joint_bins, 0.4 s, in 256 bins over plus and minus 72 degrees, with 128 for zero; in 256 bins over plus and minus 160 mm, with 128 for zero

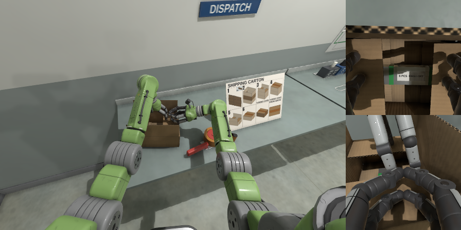R joints 7 20 43 32 101 -105 39, 659 -38 125, 21 90 -37, 98 -22 1, 0, tips 19 -5 147, 18 7 147, -18 6 146, -18 -6 146. L joints -14 32 41 39 43 -126 143, 675 62 118, 21 -2 -98, -8 -100 0, 119, tips 18 68 147, 18 -68 147, -18 -66 147, -18 68 146. Torso joints 696. Base. Camera 114 -7 694, 70 -5 -72, -7 -100 0

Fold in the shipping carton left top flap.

128 128 129 128 128 127 129 0 128 127 128 128 129 128 128 128 128 128 127 128 128 128 128 128 128 128 128 241 128 128 128 128 128 128 128 128 128 128 128 128 128 128 128 128
